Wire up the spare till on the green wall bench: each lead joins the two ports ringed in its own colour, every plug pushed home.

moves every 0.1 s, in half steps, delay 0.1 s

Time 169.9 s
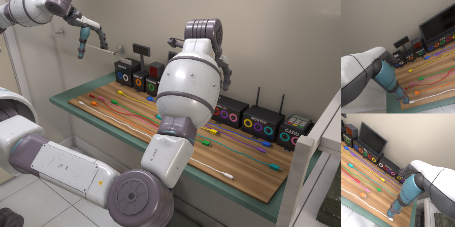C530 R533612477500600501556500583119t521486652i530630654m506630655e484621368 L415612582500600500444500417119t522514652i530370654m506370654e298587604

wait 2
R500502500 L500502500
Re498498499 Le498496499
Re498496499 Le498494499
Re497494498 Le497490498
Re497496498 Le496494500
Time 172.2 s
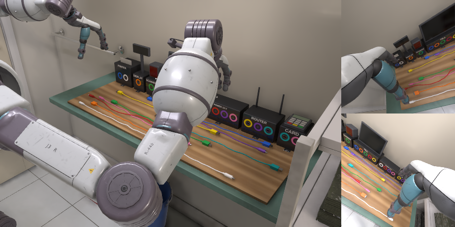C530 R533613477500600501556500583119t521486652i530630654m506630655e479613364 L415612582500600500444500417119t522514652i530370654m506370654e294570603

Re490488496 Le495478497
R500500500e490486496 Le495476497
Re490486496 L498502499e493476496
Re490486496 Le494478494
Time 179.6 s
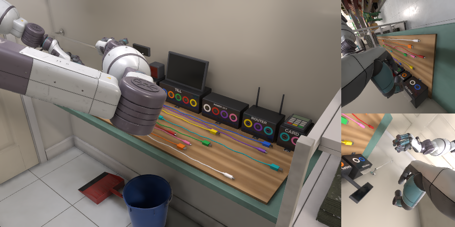C530 R441602586527491596407522529012t524535633i526581635m508554593e482583419 L396636605570543558454465582011t524464633i526420635m508446593e256536587

R469518528490462475500e522394567 L497460547531528503500
R468522525489458472500e512398573 L494456552535530505500
R469534521485454467500e505398580 L492450556539534510500
R470536515482450464500e498392588 L489442561542536512500
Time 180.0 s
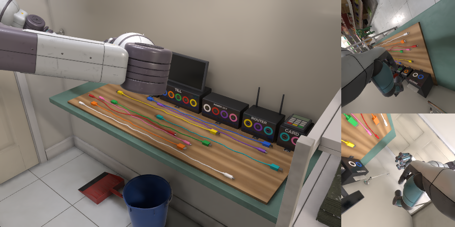C530 R431607592494495600410543497012t524535633i526581635m508554593e485564433 L395626616581531550475442577011t524464633i526419635m508446593e256528586

R479542504477450460500e492390586 L484444561543538517500e510442492
R485544493474452458500e484396584 L480448556544538520500e505452491
R495542481472454457500e480400579 L476454551543538526500e504458493
R504544470470454456500 L468466541541536532500e504466493
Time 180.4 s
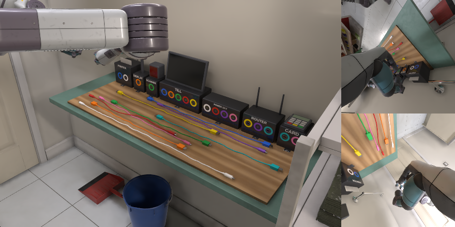C530 R426616591465512593429561465012t524535633i526581635m508554593e483545449 L393616625589528537499421562011t524464633i526419635m508446593e257518585

R514546457467458454500 L462482528538534537500e503476495
R523542451468460452500 L458490519534534540500e500484496
R534542441467462450500e471432548 L452512506531532545500e500496500
R541544433467464447500e481464531 L445528494527530547500e501508503
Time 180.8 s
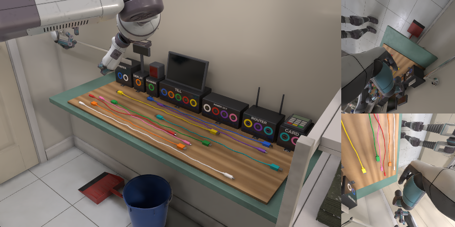C530 R429627580449544574465568436012t524535633i526581635m508554593e477529460 L384613630587543523534413535011t524464633i526419635m508446593e256515584

R549540427468468445500e491482515 L442538483526530549500e498518503
R555536421471470445500e497490505 L438544474524530550500e497528505
R562534414472472443500e501492498 L434554462523528551500e498538508
R565532409474472442500e507508488 L428560456522528553500e496548510
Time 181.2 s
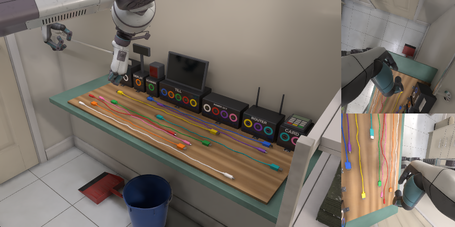C530 R440637564457575551507558419012t524535633i526581635m508554593e477526460 L371622627573567515567426509011t524464633i526419635m508446593e255521585

R568524403477470442500e513514475 L425558450522530553500e499546509
R571522396478470440500e516518465 L423558446519530554500e500544507
R569518387480468441500e520522456 L421556438520530552500e505542508
R566516381483466443500e525530440 L420552435521532550500e506542506
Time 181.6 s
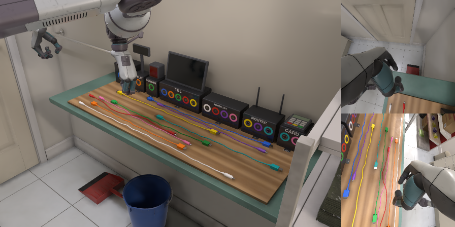C530 R456643542484594531544535417012t524535633i526581635m508554593e480529453 L354635617547587514588456484011t524464633i526419635m508446593e254530586

R554510376487464448500e529540422 L424542433522532549500e509536505
R544506374489462453500e527528418 L431534432521532546500e509540505
R528504388491468464500 L447524442519528538500e511530505
R514502415494474475500e514508443 L460518454516522528500e514516504
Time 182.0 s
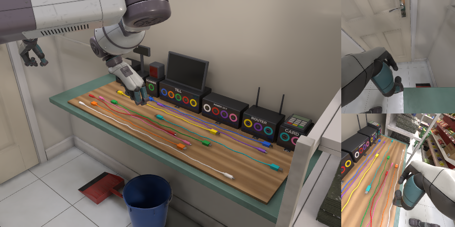C530 R469644517511597521571507430012t524535633i526581635m508554593e486534437 L338643605520596520590490459011t524464633i526419635m508446593e255537587

R504500451495484485500e510514461 L476508474509512515500e514502504
R499506478497494493500 L489508487503504507500
hold
R499500502
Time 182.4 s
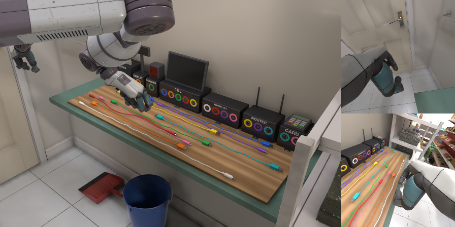C530 R470644508518596521578499438012t524535633i526581635m508554593e487535431 L333644600513596525587501451011t524464633i526419635m508446593e256537587

hold
hold
hold
R499500497 L499502497
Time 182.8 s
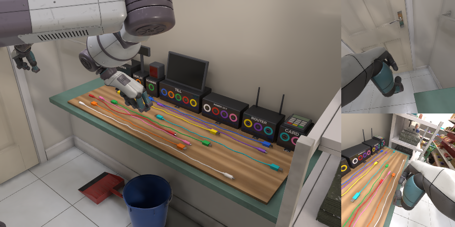C530 R470644508518596521578499437012t524535633i526581635m508554593e487535431 L333644600513596525588501452011t524464633i526419635m508446593e256537587

hold
hold
hold
hold
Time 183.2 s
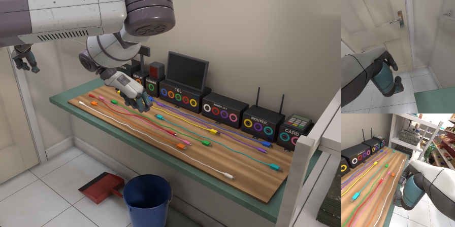C530 R470644507518596521578499437012t524535633i526581635m508554593e487535431 L333645600513596525588501452011t524464633i526419635m508446593e256537587

B502496499
B505490497
B508484495
B511478493
B513473492
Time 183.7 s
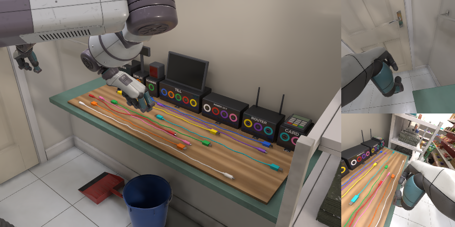C530 R475644505519596521577499436012t524535633i526581635m508554593e493535428 L339645599514596525587500451011t524464633i526419635m508446593e264537587

B515469490
B517466489
B518463489
B518462489
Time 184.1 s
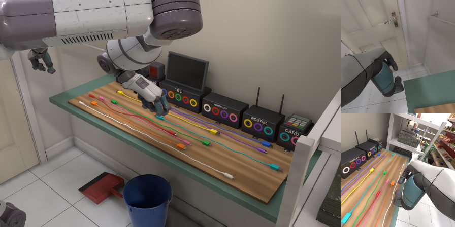C530 R491644499519596520575499434012t524535633i526581635m508554593e508535421 L358645597514596524586501448011t524464633i526419635m508446593e284537587

B518462488
B518463488
B518464489
B516467490
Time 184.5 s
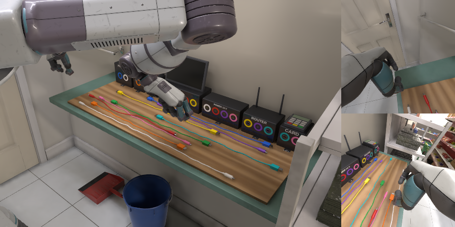C530 R511644491519596520573499432012t524535633i526581635m508554593e524535412 L381645593515596524584501446011t524464633i526419635m508446593e306537585

L497500501 B514472491
B511477493
B509482495
B506487496
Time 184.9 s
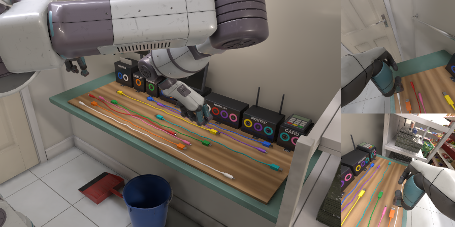C530 R525645484520596519572499430012t524535633i526581635m508554593e534535407 L397644589515596524583501444011t524464633i526419635m508446593e320537584

hold
hold
hold
hold
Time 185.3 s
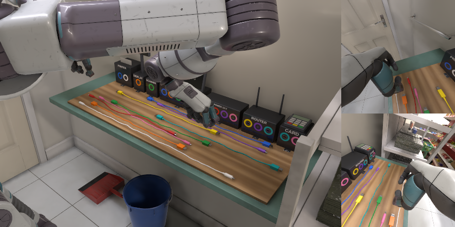C530 R527645483520596519571499430012t524535633i526581635m508554593e536535405 L400645589515596524582501443011t524464633i526419635m508446593e322537584

hold
hold
R506508518500508500500t500499500i500501500
R507514539500518500500t500496500i499504500
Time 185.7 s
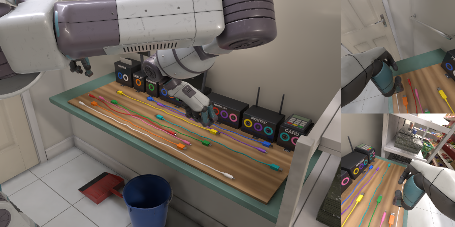C530 R527645483520596519571499429012t524535633i526581635m508554593e536536407 L400645589515596524582501443011t524464633i526419635m508446593e322537584

R506516551500528500500
R505516550500534500500
R507514546500538500500
R507516542500540500500
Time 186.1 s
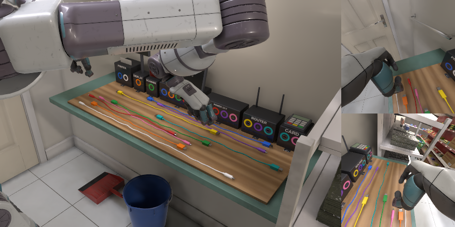C530 R528648493524596514555499416017t524532633i525585635m508554593e534541420 L400645589515596523582501443011t524464633i526419635m508446593e322537584

R509514543500540500500
R506516544500538500500
R507514546500538500500e482522560
R508516545500540500500
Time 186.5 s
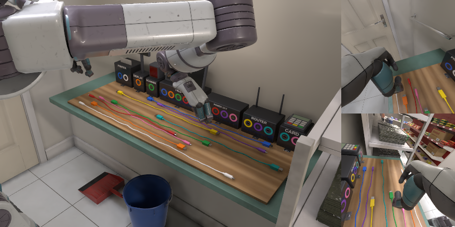C530 R530651501526596507529499404018t524532633i525585635m508554593e531546433 L400644589515596524582501443011t524464633i526419635m508446593e322537584

R508514545500540500500
R506516544500538500500
R508516545502538501500
R509516543502538501500
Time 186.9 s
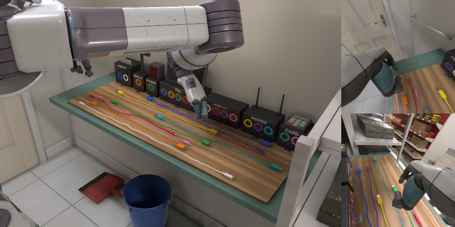C530 R531654510527596499502499400018t524532633i525585635m508554593e527552443 L400645589515596524582501443011t524464633i526419635m508446593e322537584

R509518543500538500500
R507520542500538500500
R507524539501540498500
R507528535503540499500
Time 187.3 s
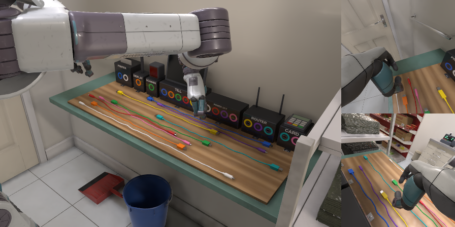C530 R533658518525597492474498404018t524532633i525585635m508554593e522560453 L400645589515596524582501443011t524464633i526419635m508446593e322537584

R506534525503538499500
R505536515500534500500
R503524507500520500500
hold
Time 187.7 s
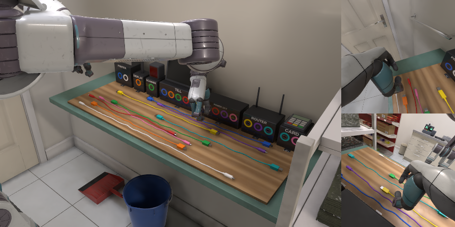C530 R534665522522597485449498414018t524532633i525585635m508554593e517567459 L400645589515596524582501443011t524464633i526419635m508446593e322537584

R500498500503500499500
hold
R502506497
R519522493
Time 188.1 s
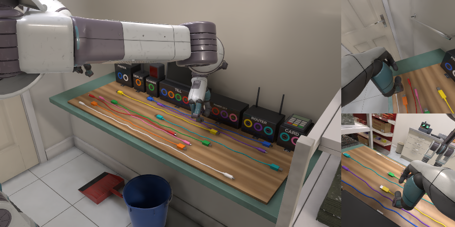C530 R534665523522597486449499414018t524532633i525585635m508554593e517567458 L400644589515596524582501443011t524464633i526419635m508446593e322537584

R534542486
R540556480500502500500
R539554482
R528546489
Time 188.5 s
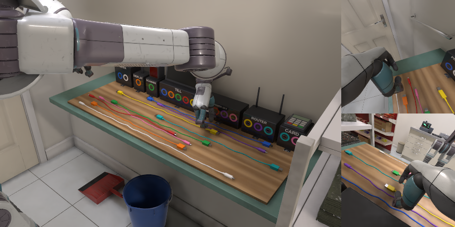C530 R540674520521597486448499415018t524532633i525585635m508554593e516573459 L400645589515596523582501443011t524464633i526419635m508446593e322537584

R513536494
R504522498
hold
hold
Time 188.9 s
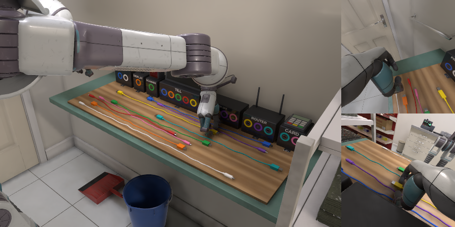C530 R543679519522597486448500415017t524533632i525585635m508554593e514576460 L399644589515596524582501443011t524464633i526419635m508446593e322537584

hold
Rt499498502i500498500
Ri501495500
hold
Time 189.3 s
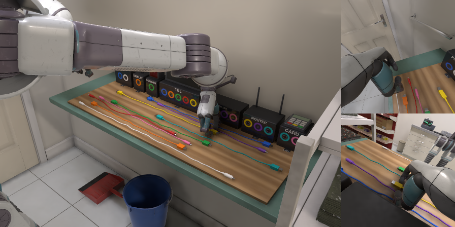C530 R543679519522597487448500415016t524533631i525584635m508554593e514576459 L400645589515596523582501443011t524464633i526419635m508446593e322537584

Ri501495500
Ri501495500
Ri500495500
Ri500495500
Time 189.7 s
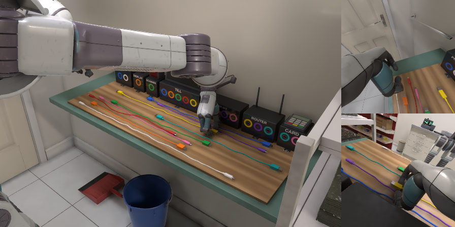C530 R543679519522597487448500415013t524532631i527578635m508554593e514576459 L400645589515596523582501443011t524464633i526419635m508446593e322537584

Ri500495500
Ri501495500
Ri501495500
Ri501495500
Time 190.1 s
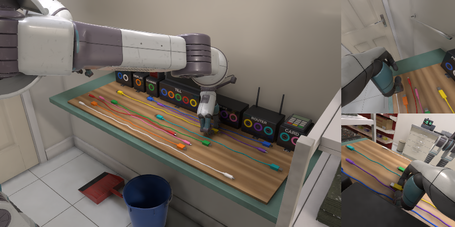C530 R543679519522597487448500415010t524532631i527572635m508554593e514576459 L400645589515596523582501443011t524464633i526419635m508446593e322537584

Ri500495500
Ri500495500
Ri500498500
Rt501507500i502493496m500500498
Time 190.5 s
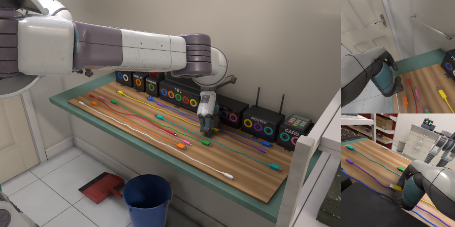C530 R543679519522597487448500415008t524532631i527567636m508554593e514575459 L400645589515596524582501443011t524464633i526419635m508446593e322537584

Rt501515497i503486491m500499496
Rt502522493i504481486
Rt502521492i504479486m500500496
Rt502521491i504478485m500500496
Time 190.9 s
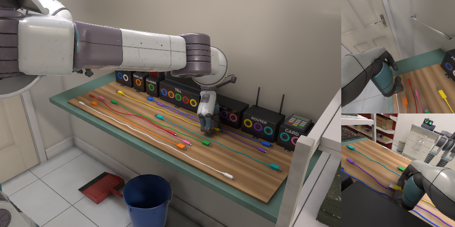C530 R543678520522597487448500415004t524536632i528567636m508553590e514575460 L400645589515596523582501443011t524464633i526419635m508446593e322537584

Ri505477484m500500496
Rt502521490m500500496
Ri505476483m500500496
hold
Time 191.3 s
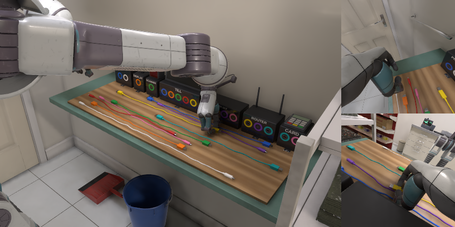C530 R543678520522597487448500415004t524537633i527567637m509554585e514575460 L400645589515596523582501443011t524464633i526419635m508446593e322537584

R498510492497498501500m500500496
R497498489497492501500
R496484488497484501500
R498472487500474500500t502522490m500501498
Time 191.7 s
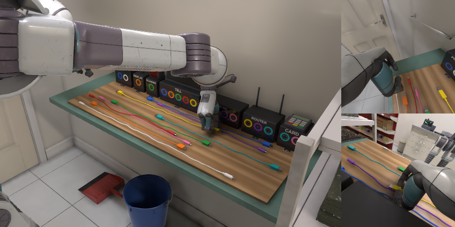C530 R543678519522597487451499413003t523537633i527567637m509554581e516574458 L400645589515596523582501443011t524464633i526419635m508446593e322537584

R502462489502466501500
R506466487500462500500e526452473
R508474484500460500500e523456474
R513478482500460500500
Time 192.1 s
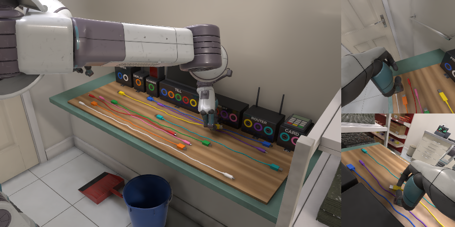C530 R544671516525597493473500404003t522538633i527567638m509555579e521565452 L400644588515596524582501443011t524464633i526419635m508446593e322537584

R520480479501460503500
R520490475499462502500
R524496472500462500500
R526494476502460501500
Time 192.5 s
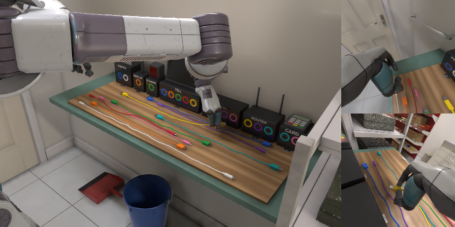C530 R548667513526597501501501400003t522538633i527567638m509555579e526558444 L400644589515596523582501443011t524464633i526419635m508446593e322537584

R527498474502460501500
R525500475500462500500
R525500475500462500500
R527500474502460501500
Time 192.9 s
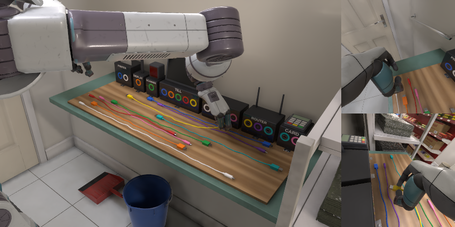C530 R553667508524597509529501404003t522538633i527567638m509555579e530553435 L400644589515596524582501443011t524464633i526419635m508446593e322537584

R528500473502460501500
R526502473502460501500e519496434
R527500474502462501500e518502429
R527500474502462501500
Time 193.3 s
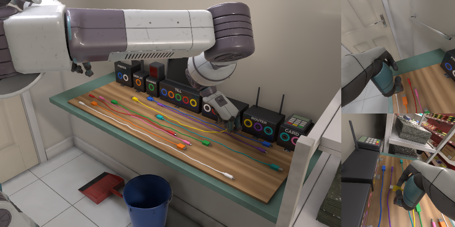C530 R559666503520597516555503416003t522538633i527567638m509555579e534551423 L400644589515596524582501443011t524464633i526419635m508446593e322537584

R527498479502464501500
R517500484500476500500
R505502491500490500500
hold
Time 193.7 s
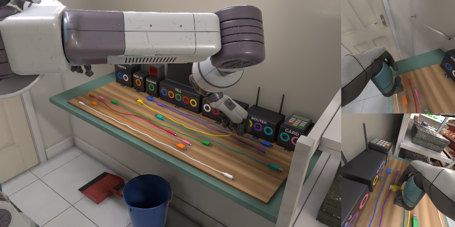C530 R563666499516597520571503429003t522538633i527567638m509555579e535549415 L400644589515596524582501443011t524464633i526419635m508446593e322537584

hold
hold
R500502500
R499502502
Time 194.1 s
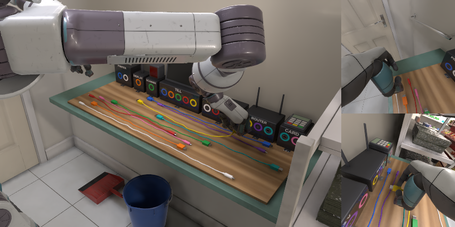C530 R563666500516597520571503430003t522538633i527567638m509555579e535549415 L400644589515596524582501443011t524464633i526419635m508446593e322537584

R501502503
R501502503
hold
hold
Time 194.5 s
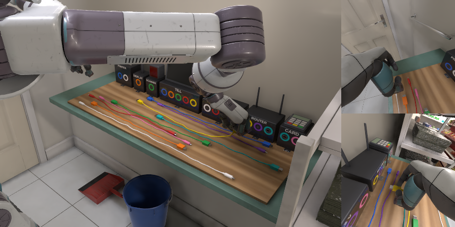C530 R563666500516597520571503429003t522538633i527567638m509555579e535550415 L400644589515596524582501443011t524464633i526419635m508446593e322537584

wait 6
R516502512499502495500
R534504525496506488500
R540504531494506487500
R536504529493506489500
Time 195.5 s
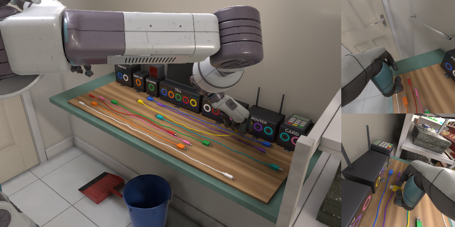C530 R567667503521596518569498428003t522538633i527567638m509555579e534552422 L400644588515596524582501443011t524464633i526419635m508446593e322537584

R528500524495504492500
R519500519
R511500509
R506500506501500498500
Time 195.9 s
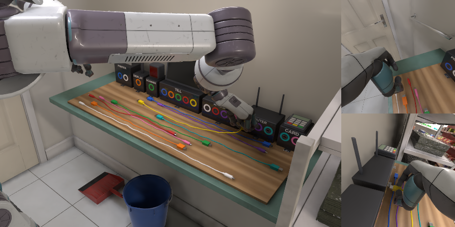C530 R573667508525596515567494426003t522538633i527567638m509555579e532553427 L400644589515596524582501443011t524464633i526419635m508446593e322537584

hold
R501500503
hold
hold
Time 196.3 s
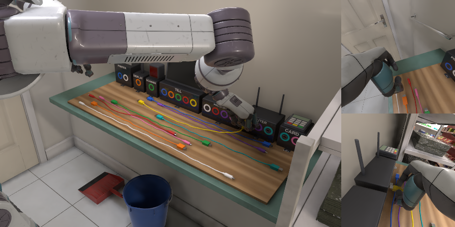C530 R573667508526595515567494426003t522538633i527567638m509555579e532553428 L400645589515596524582501443011t524464633i526419635m508446593e322537584

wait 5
R500498500
hold
R504498505
R506500509
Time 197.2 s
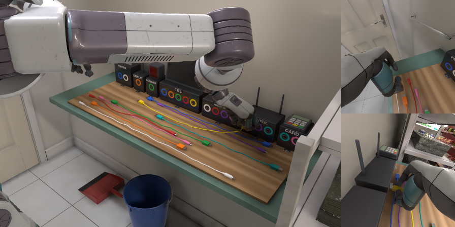C530 R573667508526595515567494426003t522538633i527567638m509555579e532553428 L400644589515596524582501443011t524464633i526419635m508446593e322537584

R506500509
R504500505
hold
hold
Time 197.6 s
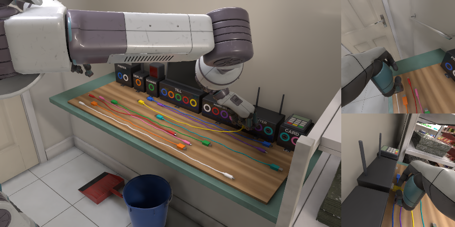C530 R574667509526595515567493426003t522538633i527567638m509555579e532553428 L400644589515596524582501443011t524464633i526419635m508446593e322537584

R508502510t505523488i506474480m500501500
R512502514t505525487i506472478
R515500518t506525487
R516500517
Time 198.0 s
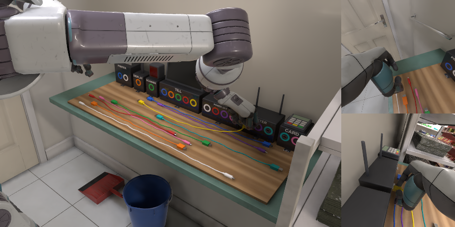C530 R575667510526595515567493426003t521538633i527567638m509556579e532554430 L400644588515596524582501443011t524464633i526419635m508446593e322537584

hold
hold
R506500506
R503500502
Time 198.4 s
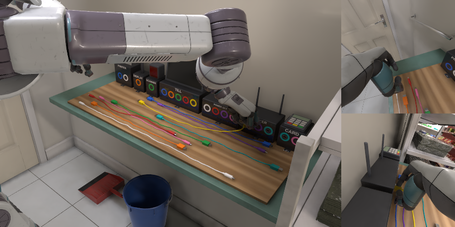C530 R575667511526595515567493426003t521538633i528567638m509556579e531554430 L400644588516596524582501443011t524464633i526419635m508446593e322537584

hold
R503502502
hold
hold
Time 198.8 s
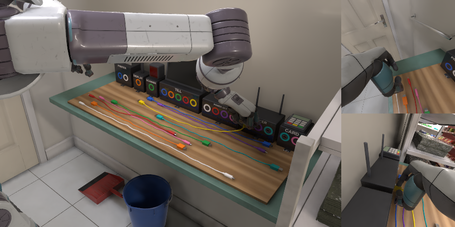C530 R575667511526595515567493426003t521538633i528567638m509556579e532554430 L400644589515596524582501443011t524464633i526419635m508446593e322537584

R502502501t505519491i505477484
R498502499t501507497i501492495
R499502497t500499500i500500501
R499500497i501501500
R498500496t500499500
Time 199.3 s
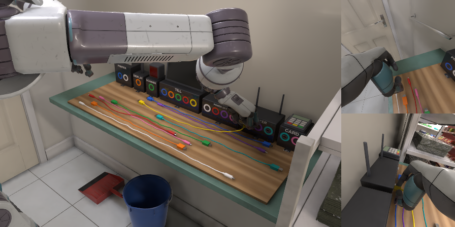C530 R575667511526595515567494426005t521537633i527568639m509556579e532554430 L400645589515596523582501443011t524464633i526419635m508446593e322537584

Rt500499500i500501499
Rt500497499i500502499
R498496496t501493500i499508498m500499504
R491482488500498500500t502492501i498512498m500500507
